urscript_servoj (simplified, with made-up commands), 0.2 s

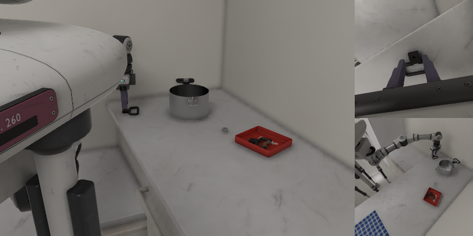R joints -36 104 99 42 74 94 -120, 904 178 37, 0 -1 -100, 91 41 0, 35. Torso joints 443. Base. Camera -207 -430 518, 86 31 -40, 34 -94 0
servoj([-0.6295, 1.8094, 1.7285, 0.7319, 1.2899, 1.6443, -2.0917])
rq_move(173)
set_torso([0.443])
set_base([0.000, 0.000, 0.0000])

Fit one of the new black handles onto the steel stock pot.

servoj([-0.6387, 1.7905, 1.7346, 0.7498, 1.2972, 1.6208, -2.0975])
set_base([0.000, 0.000, -0.0002])
